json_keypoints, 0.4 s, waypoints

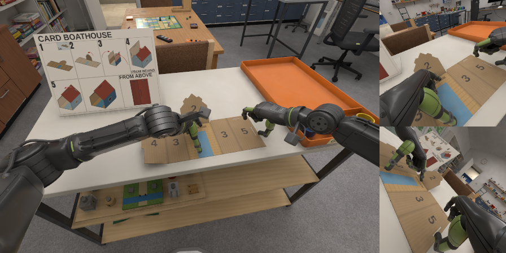R 522 -245 32, 29 18 -94, 71 62 34, 38, tips 15 10 113, 15 83 114, 6 44 74, -10 40 66, -21 39 60. L 484 -53 27, -3 -42 -91, -99 10 -1, 68, tips 15 10 124, 15 -104 124, 6 -43 75, -10 -40 66, -22 -39 60. Base. Head -2 46. Camera 102 -4 480, 69 -3 -73, -4 -100 0
{"right": {"points": [486.3, -267.3, 144.1, 501.2, -263.1, 21.7, 542.0, -227.4, 41.5], "thumb": [15.3, 10.4, 113.2], "index": [15.2, 82.6, 114.4], "middle": [6.2, 43.7, 74.4], "ring": [-9.6, 40.1, 66.0], "little": [-21.4, 38.9, 59.8]}, "left": {"points": [488.1, -2.7, 135.6, 440.6, -48.8, 26.2, 528.2, -58.0, 27.5], "thumb": [14.7, 9.6, 123.8], "index": [14.6, -103.9, 124.2], "middle": [6.3, -43.3, 74.6], "ring": [-9.8, -40.3, 65.9], "little": [-21.6, -39.1, 59.7]}, "base": [0.0, 0.0, 0.000], "head": [-0.039, 0.811]}

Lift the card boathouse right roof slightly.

{"right": {"points": [486.5, -267.4, 143.8, 501.3, -263.3, 21.3, 542.3, -227.4, 41.2], "thumb": [15.2, 10.3, 113.2], "index": [15.3, 82.6, 114.2], "middle": [6.2, 43.9, 74.4], "ring": [-9.7, 40.2, 65.6], "little": [-21.2, 38.9, 59.9]}, "left": {"points": [488.0, -4.0, 118.0, 440.4, -50.4, 8.8, 528.4, -58.8, 9.7], "thumb": [15.5, 9.8, 123.8], "index": [14.7, -104.1, 124.5], "middle": [6.2, -43.7, 73.9], "ring": [-9.9, -40.3, 65.7], "little": [-21.4, -39.1, 59.7]}, "base": [-0.1, 0.1, 0.000], "head": [-0.041, 0.810]}
